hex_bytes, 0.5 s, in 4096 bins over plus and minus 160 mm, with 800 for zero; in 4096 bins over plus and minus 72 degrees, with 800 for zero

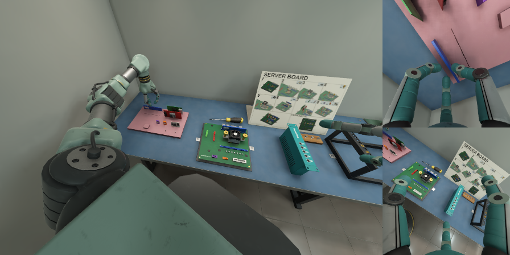R 368 203 181, -6 60 80, 99 11 -1, 142, tips 0 -82 147, 71 41 147, -71 41 147. L -255 505 662, 1 100 -1, -22 -1 -98, 24, tips 0 20 147, 17 -10 147, -17 -10 146. Base. Head 38 48. Camera 576, 0 75 66, 100 0 0

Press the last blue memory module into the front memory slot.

80080080080080080000080080080080080080080080080080580B940800800800D51800800800800800800800800800800800800800800
